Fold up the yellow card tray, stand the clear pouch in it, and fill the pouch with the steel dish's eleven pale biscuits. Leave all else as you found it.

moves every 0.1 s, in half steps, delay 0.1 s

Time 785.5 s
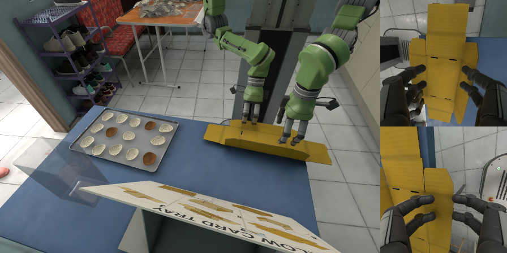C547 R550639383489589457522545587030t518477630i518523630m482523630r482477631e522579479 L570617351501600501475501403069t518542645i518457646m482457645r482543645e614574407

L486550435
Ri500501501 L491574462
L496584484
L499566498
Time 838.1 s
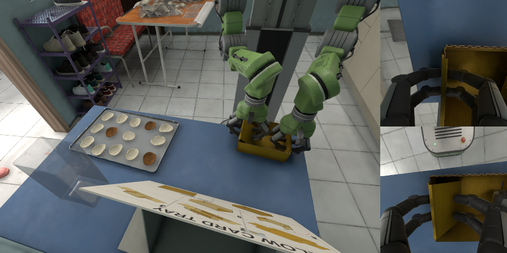C547 R542630361500600500594500466036t518473631i518525631m482525630r482473631e536585435 L575636349500600499405500532003t518509626i518490627m482490627r482509626e619577412

R494520501m500496501
R493514499t500501500i500499500m500500501r500501500
R491510500t500505499i500493498m500496498r500506498
R492508502
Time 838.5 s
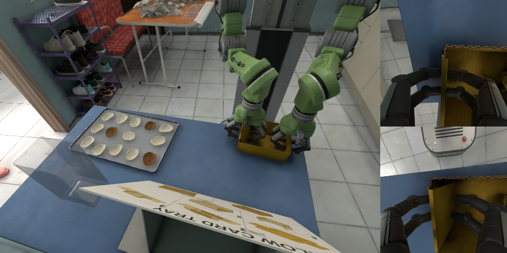C547 R541635361500600500594500466036t518472631i518524631m482522631r482472630e536586436 L575636349500600499405500532003t518509626i518490627m482490627r482509626e619577412

R494506501t500504499i500494498m500495498r500506499
R494504501t500503499i500496499m500496498
R492502502i500496500m500496499r500503500
R492502502t500503500i500496499m500496499r500503499
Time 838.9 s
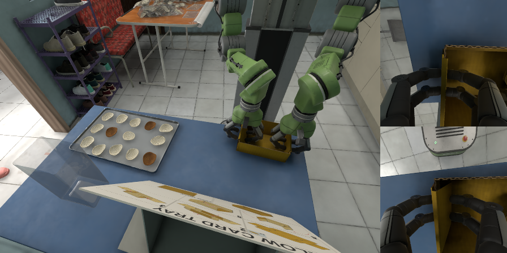C547 R539636362500600500594500466024t518478629i518518629m482518629r482479629e536587437 L575636349500600499405500532003t518509626i518490627m482490627r482509626e619577412

R494502501t500503500i500495499m500495499r500505499
R496500500t500504499i500494498m500494498r500505498
Rt500505499i500493498m500494499r500506499
R497500499t500505499i500493498m500494498r500506499
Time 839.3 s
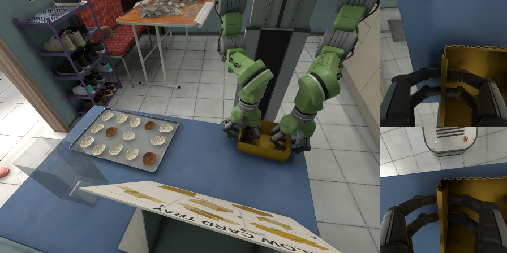C547 R538636362500600500594500466015t518482629i518513628m482513628r482484628e536587437 L575636349500600499405500532003t518509626i518490627m482490627r482509626e619577412

Rt500505499i500493498m500493498r500506499 L500520504
Rt500505499i500493498m500493498r500506499
R500506500t500505499i500493497m500492498r500506498
R498512501t500505499i500491497m500492497r500508498
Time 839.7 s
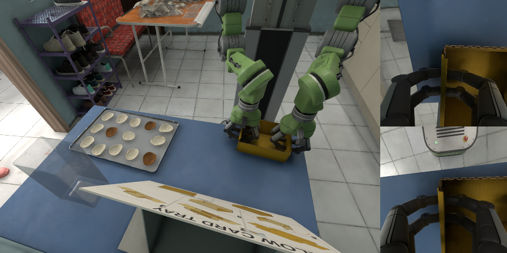C547 R538636362500600500594500466003t518488628i518507628m482508627r482489627e536587437 L575636349500600499405500532003t518509626i518490627m482490627r482509626e619577412

R498514501t500505498i500491496m500491496r500509496
R498518501t500506498i500491496m500491496r500510496
Ri500490495m500490495r500511495
Rt500506497i500489494
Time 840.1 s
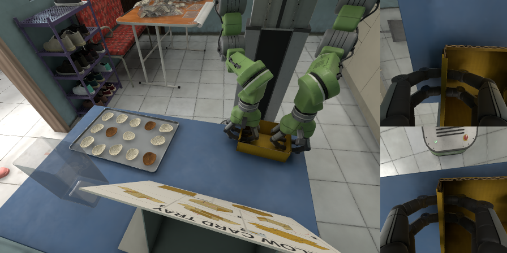C547 R538636362500600499594500466002t518489628i518507627m482507627r482489627e536587438 L575636349500600499405500532003t518509626i518490627m482490627r482509626e619577412

Rm500489494
hold
R498502496500500500500
hold
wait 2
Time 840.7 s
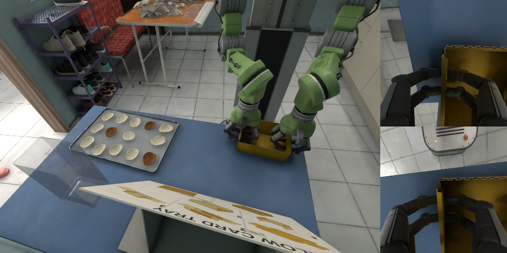C547 R538636362500600499594500466002t518489628i518507628m482507628r482489628e536587438 L575636349500600499405500532003t518509626i518490627m482490627r482509626e619577412

R499500498
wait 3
Ri500490494
Rt500503498i500495497m500495497r500505497
Rt500499500i500499500m500499500r500501500
Ri500501500m500501500r500499500
Rt500498500i500502500m500502500r500498500
Rt500498500i500503500m500503500r500498500
Rt500497500i500504500m500504500r500497500
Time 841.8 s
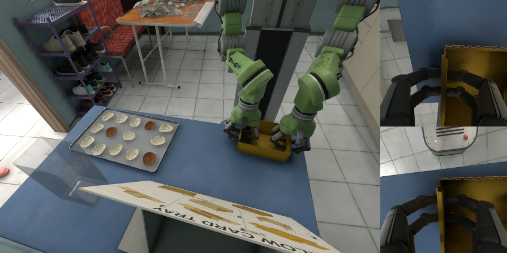C547 R538636362500600499594500466006t518487628i518508628m482508628r482487628e536587438 L575636349500600499405500532003t518509626i518490627m482490627r482509626e619577412

Rt500496501i500509501m500509501r500495501
Rt500497502i500510502m500510502r500496502
Rm500506502
Ri500502501m500502501
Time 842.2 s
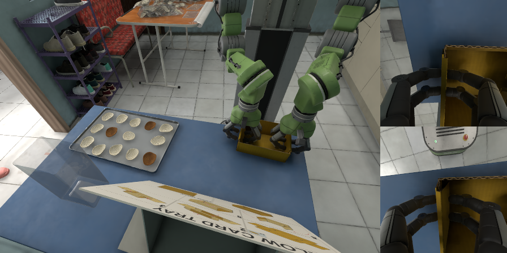C547 R538636362499600499594500466019t518483630i518517630m482518630r482483630e536587438 L575636349500600499405500532003t518509626i518490627m482490627r482509626e619577412

R498482501502500499500
R496450502
R496428502
R498426501
